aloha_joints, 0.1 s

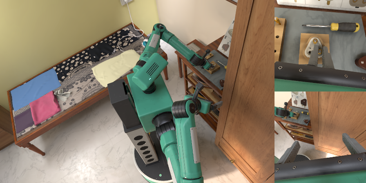R joints 12 106 63 134 -50 79 26, 284 -246 549, 68 39 -62, 61 -78 17, 110. L joints 89 62 -111 123 -148 64 88, 595 307 76, 67 9 -74, 13 -99 0, 11. Torso joints 556. Base. Camera 25 -734 1391, -4 62 -78, 95 -23 -23
[1.559, 1.074, -1.935, 2.141, -2.578, 1.120, 1.540, 0.10, 0.206, 1.850, 1.105, 2.339, -0.877, 1.380, 0.461, 1.00, 0.556, 0.000, 0.000, 0.000]

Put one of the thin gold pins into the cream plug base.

[1.560, 1.074, -1.936, 2.138, -2.567, 1.116, 1.534, 0.24, 0.206, 1.851, 1.105, 2.338, -0.876, 1.379, 0.461, 1.00, 0.556, 0.000, 0.000, 0.000]
